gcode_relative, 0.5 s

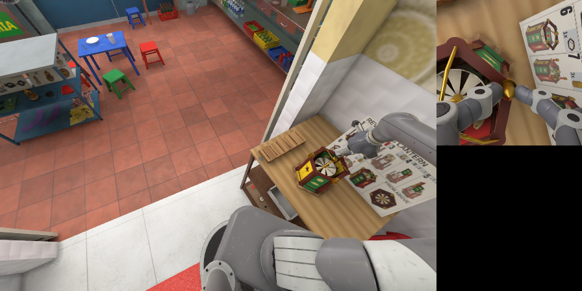R 624 -205 199, 15 3 -99, 53 -85 6, 12, tips 0 -20 175, 30 100 175, 0 16 177, -30 98 176. Base. Camera 21 184 926, 47 22 -86, 41 -91 0

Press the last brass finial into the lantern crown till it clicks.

G91 G1 X-0.2 Y0.2 Z-8.9 A0.0 B0.0 C0.0 S0.0
